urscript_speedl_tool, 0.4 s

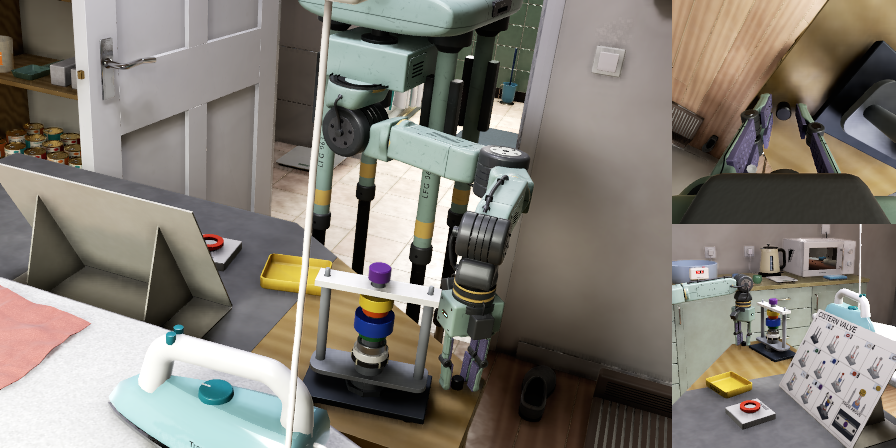R 254 739 1026, 0 100 1, -95 0 -30, 30. Camera 760, 3 43 90, 100 -8 0

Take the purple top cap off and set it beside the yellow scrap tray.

speedl(in_tool([-0.001, -0.001, -0.186, 0.00, 0.00, 0.00]), a=5)
rq_move(190)
